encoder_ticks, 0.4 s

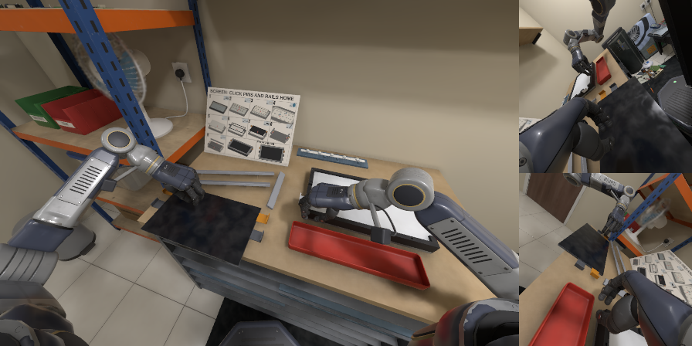R joints 77 70 -77 122 93 -67 -24, 392 -163 85, 14 11 -98, 45 88 16, 15, tips 15 32 124, 24 62 126, 7 62 125, -10 40 66, -21 39 59. L joints 53 72 -66 80 112 -96 -75, 464 198 84, 4 -16 -99, 23 96 -15, 14, tips 15 -32 124, 24 -61 125, 6 -61 125, -10 -40 66, -21 -39 59. Torso joints 494. Base. Camera 116 -3 514, 73 -2 -68, -3 -100 0
2922,2843,1175,3432,3105,1285,1776,15,15,32,124,24,62,126,7,62,125,-10,40,66,-21,39,59,2652,2866,1300,2961,3320,957,1195,14,15,-32,124,24,-61,125,6,-61,125,-10,-40,66,-21,-39,59,494,0,0,2048

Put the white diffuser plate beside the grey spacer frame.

2979,2838,1214,3310,3200,1211,1596,15,15,32,124,24,62,126,7,62,125,-10,40,66,-21,39,59,2553,2851,1285,3046,3283,1063,1327,15,15,-32,124,24,-61,125,6,-61,125,-10,-40,65,-21,-39,60,494,0,0,2048
